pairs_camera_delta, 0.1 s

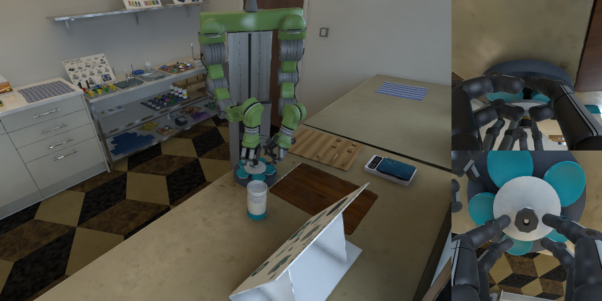R 116 46 1188, 4 84 54, -45 50 -74, 39, tips 18 -28 146, 18 28 146, -18 27 146, -18 -27 147. L 214 56 1236, -36 88 30, 47 46 -75, 0, tips 0 0 147, 18 -11 108, -18 -11 108, -18 11 108. Base. Camera 759, -5 -84 -54

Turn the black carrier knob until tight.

R: position x=-2 y=+5 z=-6 rotation rx=-1.3 ry=-21.7 rz=-14.0 grip=+1 thumb thumb_x=+0 thumb_y=+0 thumb_z=+0 index index_x=+0 index_y=+0 index_z=+1 middle middle_x=+0 middle_y=+0 middle_z=+0 ring ring_x=+0 ring_y=+0 ring_z=+0 | L: position x=+0 y=+3 z=+2 rotation rx=+0.3 ry=+0.1 rz=-0.1 thumb thumb_x=+1 thumb_y=+3 thumb_z=+2 index index_x=+0 index_y=-1 index_z=+1 middle middle_x=+0 middle_y=+0 middle_z=+0 ring ring_x=+0 ring_y=+0 ring_z=+0
